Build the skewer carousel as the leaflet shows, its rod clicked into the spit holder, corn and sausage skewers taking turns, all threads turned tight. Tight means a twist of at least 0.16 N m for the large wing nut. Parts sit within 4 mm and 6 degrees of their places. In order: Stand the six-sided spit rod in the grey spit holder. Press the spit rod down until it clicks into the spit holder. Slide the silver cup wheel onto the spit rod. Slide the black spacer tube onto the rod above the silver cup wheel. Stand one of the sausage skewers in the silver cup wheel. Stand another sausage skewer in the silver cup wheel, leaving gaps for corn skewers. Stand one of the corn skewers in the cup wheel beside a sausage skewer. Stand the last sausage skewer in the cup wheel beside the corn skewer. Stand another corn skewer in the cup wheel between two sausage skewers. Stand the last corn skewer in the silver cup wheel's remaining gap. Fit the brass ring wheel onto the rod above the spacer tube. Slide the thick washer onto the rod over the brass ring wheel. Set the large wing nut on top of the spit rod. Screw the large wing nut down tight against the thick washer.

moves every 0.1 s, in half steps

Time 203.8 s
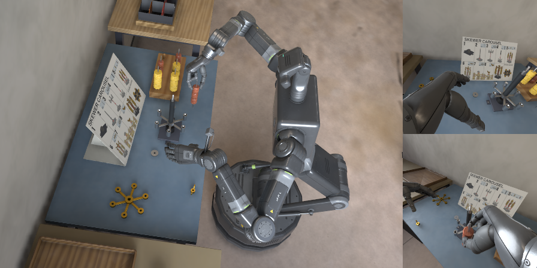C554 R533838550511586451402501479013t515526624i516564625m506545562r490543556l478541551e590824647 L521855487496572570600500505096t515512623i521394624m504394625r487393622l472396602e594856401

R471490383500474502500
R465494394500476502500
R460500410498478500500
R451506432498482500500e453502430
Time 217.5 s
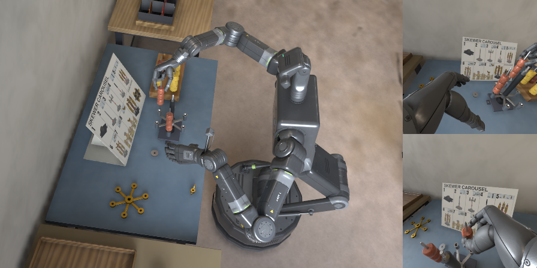C554 R496844554493577436401500511014t516526624i515564626m507545563r490543556l478542551e577832636 L521855486496572570600500505096t515512623i521394624m504394625r487393622l472396602e595856401

hold
hold
R500500502
R500506504
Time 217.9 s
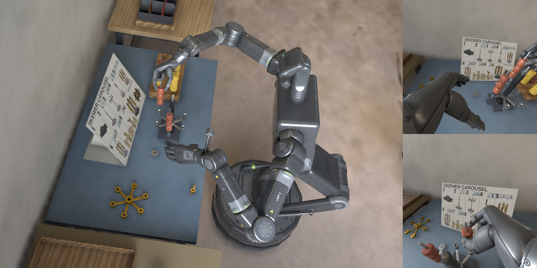C554 R495844554493576436401500511014t516526624i515564626m507545563r490543556l478542551e577832636 L521855486496572570600500505096t515512623i521394624m504394625r487393622l472396602e595856401

R498514506
R498522506
R500526504
R502528502
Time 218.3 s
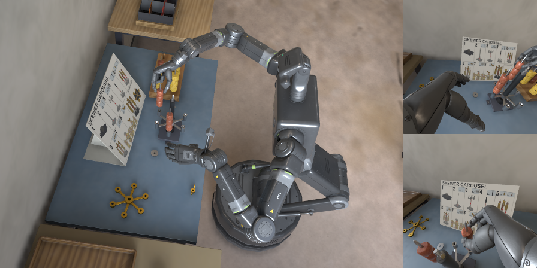C554 R495848555493577436401500511014t516526624i515564626m507545563r490543556l478542551e578834636 L521855486496572570600500505096t515512623i521394624m504394625r487393622l472396602e595856401

R502528502
R502526502
R502522500
R502512500
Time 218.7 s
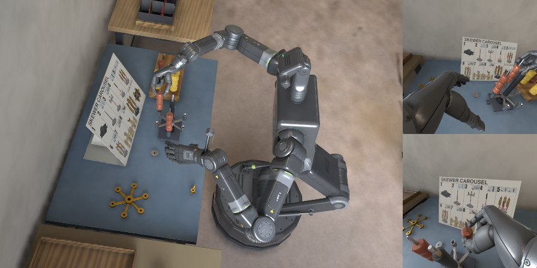C554 R495854554493576436401500511014t516526624i515564626m507545563r490543556l478542551e578837637 L521855486496572570600500505096t515512623i521394624m504394625r487393622l472396602e595856401

R502506500
hold
hold
hold
R502498502t500509498i501491497
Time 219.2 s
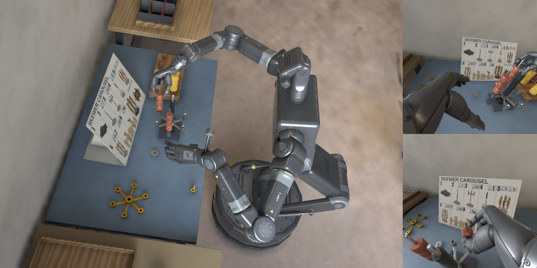C554 R495855554493577436401500511014t516526624i515564626m507545563r490543556l478542551e578838637 L521855486496572570600500505096t515512623i521394624m504394625r487393622l472396602e595856401

R502500502t500503499i500497499
R502498502t500499500i500501500
R504496504500502500500
R507490516500504500500t500499500i500501500
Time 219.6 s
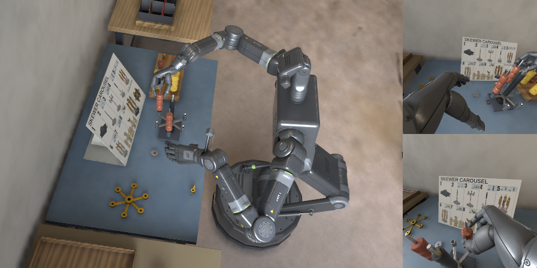C554 R495855554493577436401500511016t516524624i515565626m507545563r490543556l478542551e578838637 L521855486496572570600500505096t515512623i521394624m504394625r487393622l472396602e595856401

R511484532500510500500t500498500i500501500e517486519
R521472559502518500500t500495500i500505500m500500501e532480535
R530464583502526500500t500490500i500513500m500500502r500499502l500500503e546478548
R535460601502530500500t499490500i500513499m500498507r500498506l500499504e557480553
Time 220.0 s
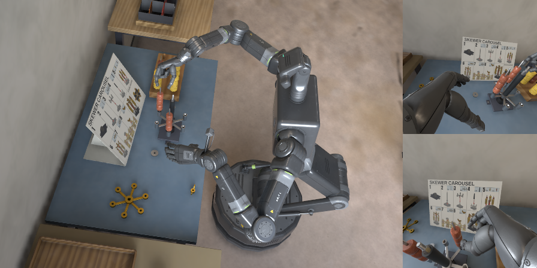C554 R499850567484577438403500525027t516517624i515574626m507545564r490543557l478542552e584835643 L521855486496572570600500505096t515512623i521394624m504394625r487393622l472396602e595856401

R535464605502532500500t499494500m500498508r500498504l501497506e560482551
R535472605502532498500t499499500i500503500m500499507r500498506l500498503e560488547
R535488603500534498500m500501505r500499505e562492543
R533508603500534498500l500500502
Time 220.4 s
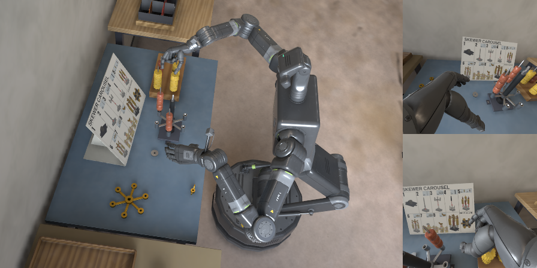C554 R505846587471577444411500546032t515514624i515579626m507543573r490540564l478540556e596832652 L521855486496572570600500505096t515512623i521394624m504394625r487393622l472396602e595856401

R533522601502532500500
R535540599502532498500r500500501
R532548595502532498500r500500501l501500501
R528554585502528500500l501500501
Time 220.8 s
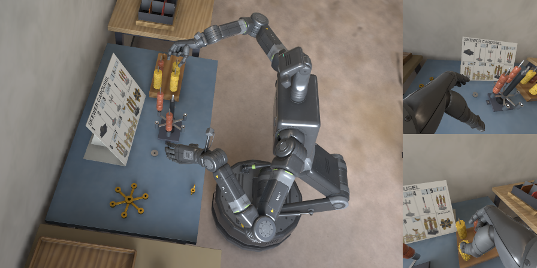C554 R511854607460578452423501564032t515514624i515579626m507544574r490540566l478540558e609834659 L521855487496572570600500505096t515512623i521394624m504394625r487393622l472396602e595856401

R525558571502524500500
R518556553502518500500l500499501
R514554535502512498500
R507546518500506500500
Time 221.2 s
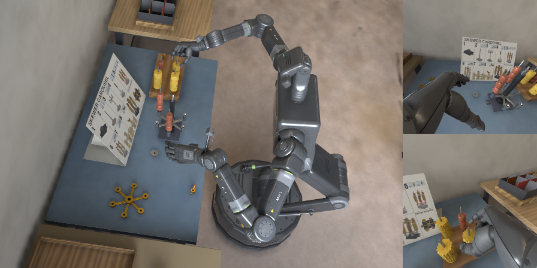C554 R514865617456579458431500572032t515514624i515579626m507544574r490540566l478539559e618838662 L521855487496572570600500505096t515512623i521394624m504394625r487393622l472396602e595856401

R504540506
R502526500
R502516500
hold
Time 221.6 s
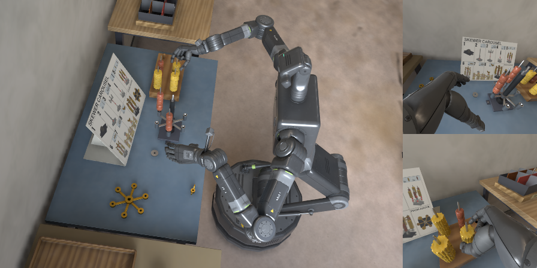C554 R514870617455579458431500573032t515514624i515579626m507544574r490540566l478539560e619840662 L521855487496572570600500505096t515512623i521394624m504394625r487393622l472396602e595856401

hold
R502498500
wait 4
R502498498
hold
hold
hold
R504496498t500505500i500495500
hold
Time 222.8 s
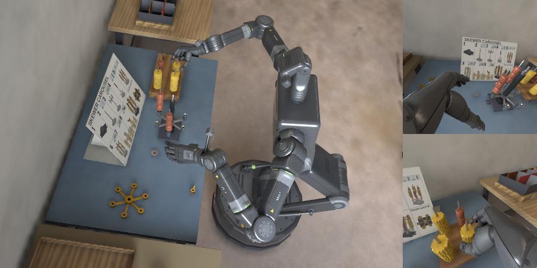C554 R514871617455579458431500573029t515516624i515577626m507544574r490540566l478539560e619840662 L521855487496572570600500505096t515512623i521394624m504394625r487393622l472396602e595856401

R504496498t500505500i500494500
Rt500504500i500494500
Rt500504500i500494500
Ri500494500
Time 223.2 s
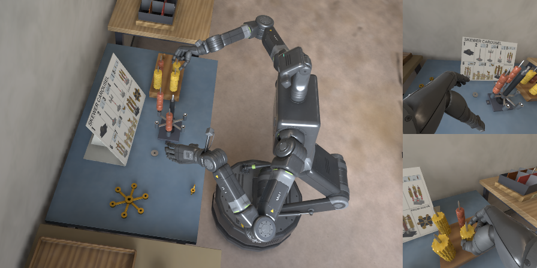C554 R514871617455579458431500573022t515521624i515571626m507544574r490540566l478539560e619840662 L521855487496572570600500505096t515512623i521394624m504394625r487393622l472396602e595856401

Rt500499500i500498500
R502498500502500498500t500504499i500494498r500500499
Rt501509498i501491497m500500497r500500497l501501498
R502498500500500500500t501513498i501489497
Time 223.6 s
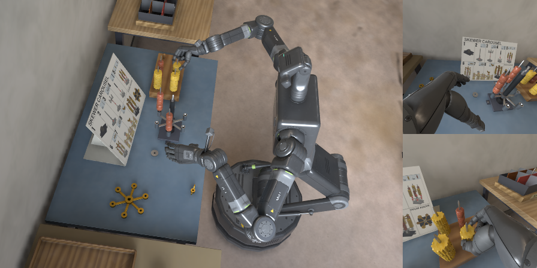C554 R514871617456579458431500573021t515521624i515569625m507544573r490540565l479539559e618840662 L521855487496572570600500505096t515512623i521394624m504394625r487393622l472396602e595856401

Rm500500497r500500497l501501497
R504496500m500500497r500500497
R502490500i502489498m500500497l500500498
R502482500m500500497r500500497l500500498
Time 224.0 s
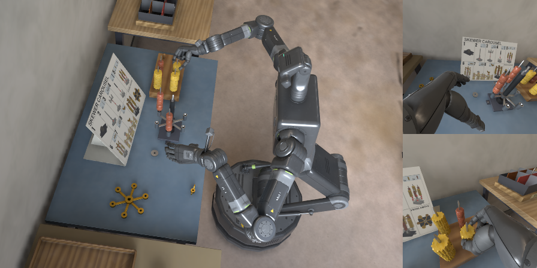C554 R514870617455579458431500573020t515522624i515569625m507544569r490540561l479540556e619840662 L521855487496572570600500505096t515512623i521394624m504394625r487393622l472396602e595856401

R502470500m500500497r500500497l500500498e498486500
R502456498
R502430500m500500497r500501497l500501498
R502404500
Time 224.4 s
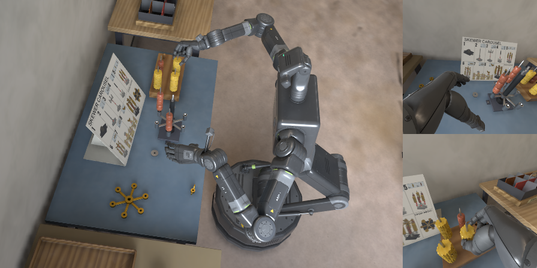C554 R514860617455579458431500573020t515522624i515569625m507544565r490541558l479540553e618837662 L521855487496572570600500505096t515512623i521394624m504394625r487393622l472396602e595856401

R504392496m500500497l500501498
R508392490
R513406477m500501498r499501499l500501498e480468493
R522424465
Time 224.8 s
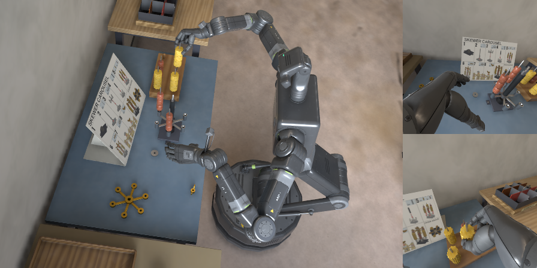C554 R515841614455579458431500573020t515522624i515569625m507545563r490541557l478542551e614832661 L521855487496572570600500505096t515512623i521394624m504394625r487393622l472396602e595856401

R533448444500498500500
R543466430r500502499
R552486412500498500500
R558498401500498500500
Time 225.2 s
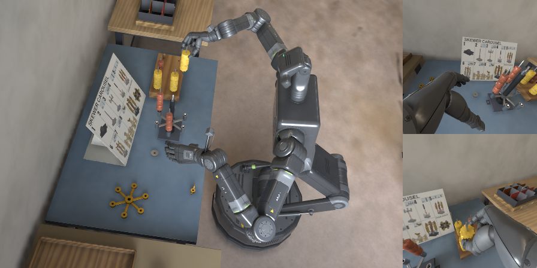C554 R522836602456579457431500572020t515522624i515569625m507545562r490543556l478542551e610828659 L521855487496572570600500505096t515512623i521394624m504394625r487393622l472396602e595856401

R561506393500496500500e457480478
R559510393500496500500
R549510392
R535510390500496498500
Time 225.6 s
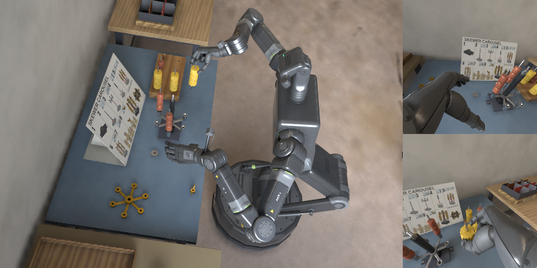C554 R534838578456579457429500571020t515522624i515569625m507545562r490543556l478542551e599824654 L521855487496572570600500505096t515512623i521394624m504394625r487393622l472396602e595856401

R517510387
R503512386500496500500e408476418
R485512387e412478408
R473510387500496500500e417486398
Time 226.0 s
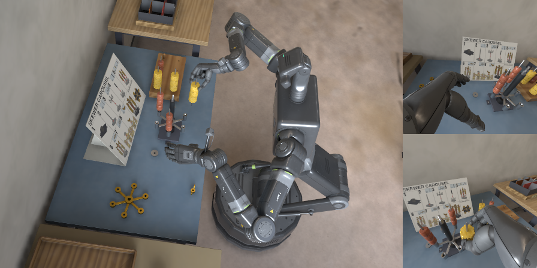C554 R533841556457579456428500569020t515522624i515569625m507545562r490543556l478542551e581820638 L521855486496572570600500505096t515512623i521394624m504394625r487393622l472396602e595856401

R467510393e429490401
R470510403
R474506421
R481504437498498500500
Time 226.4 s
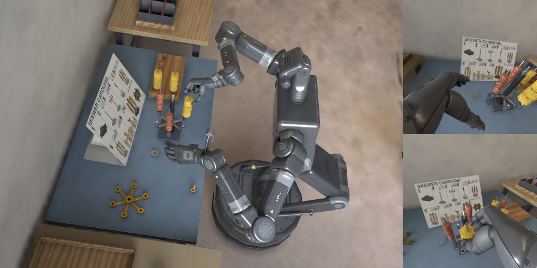C554 R526843537458579456427500569020t515522624i515569625m507545562r490543556l478542551e569818620 L521855486496572570600500505096t515512623i521394624m504394625r487393622l472396602e595856401

R486502459
R493502474
R498498490
hold
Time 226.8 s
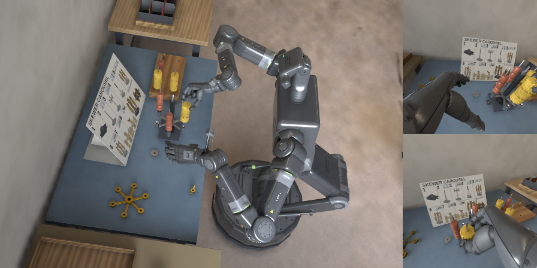C554 R525844532459579455427501568020t515522624i515569625m507545562r490543556l478542551e566819614 L521855486496572570600500505096t515512623i521394624m504394625r487393622l472396602e595856401

R502496502
Rt502511498
hold
hold
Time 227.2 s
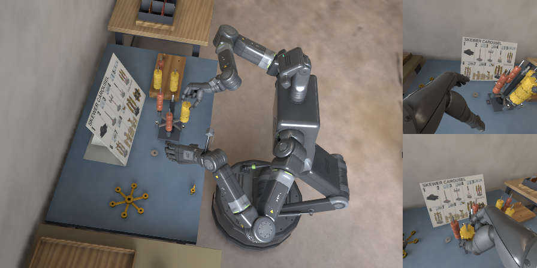C554 R525844532459579455427501568020t515522624i515569625m507545562r490543556l478542551e566819614 L521855486496572570600500505096t515512623i521394624m504394625r487393622l472396602e595856401

hold
R502498504
hold
hold
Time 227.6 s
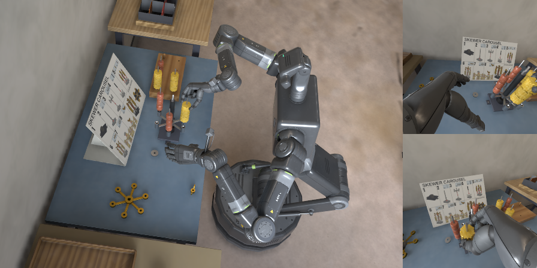C554 R524844532459579455427501568020t515522624i515569625m507545562r490543556l478542551e566819614 L521855486496572570600500505096t515512623i521394624m504394625r487393622l472396602e595856401

hold
R502504504
R502510506
R502522506
R502528504e500508506
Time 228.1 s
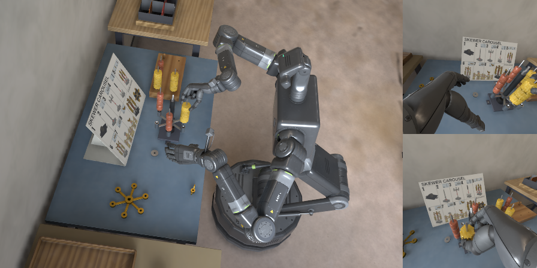C554 R524846533459579455427501568020t515522624i515569625m507545562r490543556l478542551e566821615 L521855486496572570600500505096t515512623i521394624m504394625r487393622l472396602e595856401

R502536502e498514502
R502534502500500502500
R502530502
R502518502
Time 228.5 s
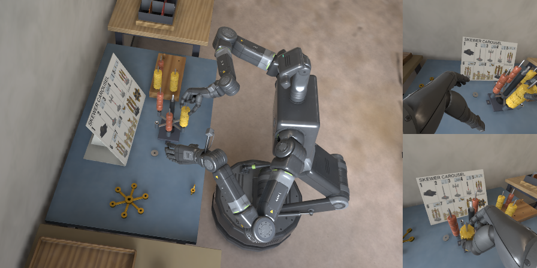C554 R524853533458579455427500568020t515522624i515569625m507545562r490543556l478542551e566824615 L521855486496572570600500505096t515512623i521394624m504394625r487393622l472396602e595856401

R502508502
hold
R502498502
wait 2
R502500502t501506499i501495499
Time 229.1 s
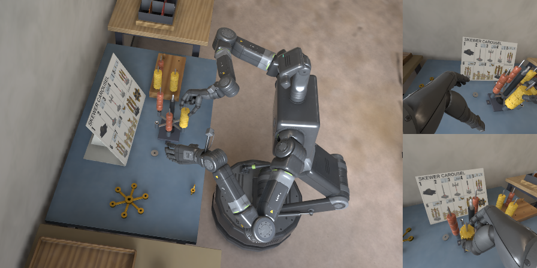C554 R524855533458579455427500568020t516522624i515569625m507545562r490543556l478542551e566825615 L521855486496572570600500505096t515512623i521394624m504394625r487393622l472396602e595856401

Rt499500500i500499500
Rt500499500i500501500
R504494504t500498500i500501500
R508494510t500498500i500502500
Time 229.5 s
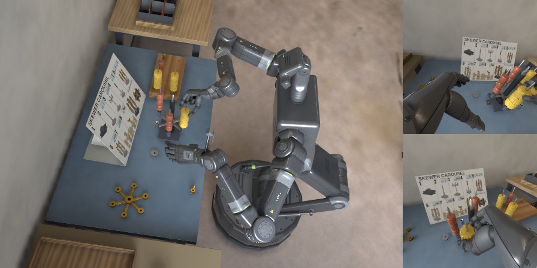C554 R524855533458579455427500568023t515520624i515571626m507545562r490543556l478542551e566825615 L521855486496572570600500505096t515512623i521394624m504394625r487393622l472396602e595856401

R517492517t500497500i500503500
R528488533t500494500i500507500m500499504r500498504l500499503
R534484546t500496500m500498507r500499503
R529484561m500498508r500498507l501498506e531494559
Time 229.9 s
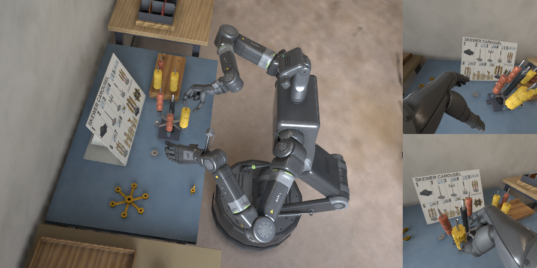C554 R529852540458579455427500568030t515515624i515577626m507543567r490542559l478541553e568825621 L521855486496572570600500505096t515512623i521394624m504394625r487393622l472396602e595856401

R517486571500498500500t500503500i500498500m499499507r500500504l500499503e541494568
R498488580m499500505r500500504l501498504e552500582
R480492589500496500500r500500502l501499503
R464494596m500501502r500500502
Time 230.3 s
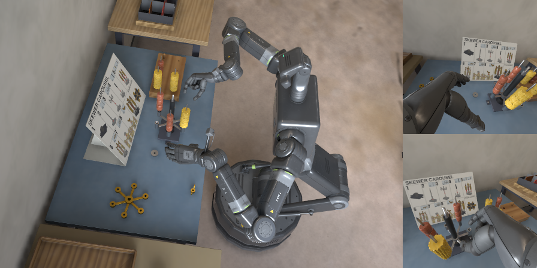C554 R529851553459579454426500567026t516518624i515575626m506543573r490542563l479539557e578825635 L521854486496572570600500505096t515512623i521394624m504394625r487393622l472396602e595856401

R453498602498496500500
R447498605498496502500r500499501l500500501
R445498605498496502500r500499501e571516561
R447496605498496502500e564508547
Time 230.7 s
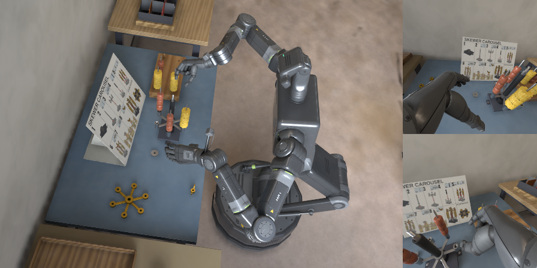C554 R517851576460578452423500564026t515518624i515575626m506544574r490541565l479539559e592829649 L521855486496572570600500505096t515512623i521394624m504394625r487393622l472396602e595856401

R445496605498496502500r500499501
R445498605500496502500
R445498605500496502500r500500501
R447498605500496502500
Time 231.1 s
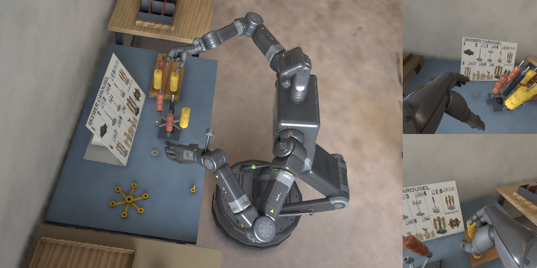C554 R508851594461578451422500562026t515518624i515575626m506544574r490540566l479539559e602831656 L521855487496572570600500505096t515512623i521394624m504394625r487393622l472396602e595856401

R447498603498496502500
R452504594
R456512584500498502500e510504506
R465526566500498502500
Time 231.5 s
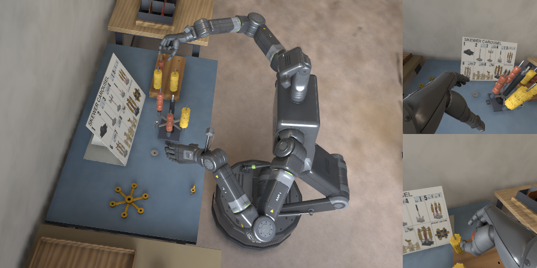C554 R497853614462577449420500560026t515518624i515575626m506544574r490540566l479539559e605833657 L521855487496572570600500505096t515512623i521394624m504394625r487393622l472396602e595856401

R474540549
R485556529
R495564514500500502500
R500560504
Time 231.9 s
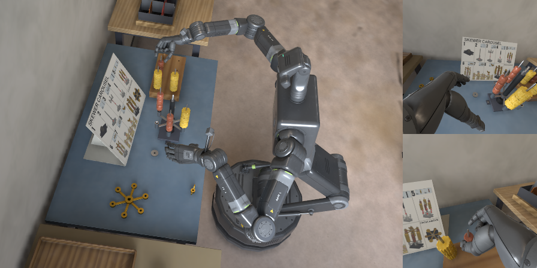C554 R494862620462577449420500559026t515518624i515575626m506544574r490540566l479539559e606837658 L521855487496572570600500505096t515512623i521394624m504394625r487393622l472396602e595856401

R502548502
R502534500
R502522500
hold
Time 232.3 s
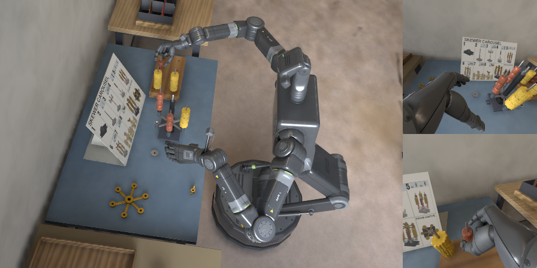C554 R494870620461577449420499559026t515518624i515575626m506544574r490540566l479539559e607840658 L521855487496572570600500505096t515512623i521394624m504394625r487393622l472396602e595856401

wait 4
R502498498
R502496498
hold
R502496498
hold
hold
R502500500t500503500i500496500
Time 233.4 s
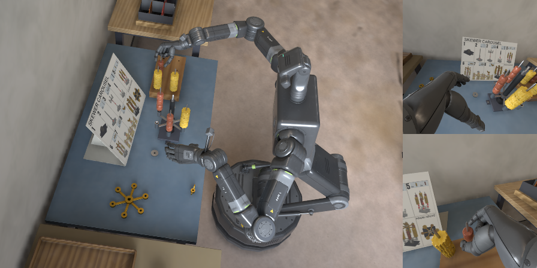C554 R494870619461577449420499560026t515518624i515575626m506544574r490540566l479539559e607840658 L521855487496572570600500505096t515512623i521394624m504394625r487393622l472396602e595856401

R504500500498500498500t500505500i500494500
Ri500494500
Rt500505500i500494500
Rt500504500i500494500
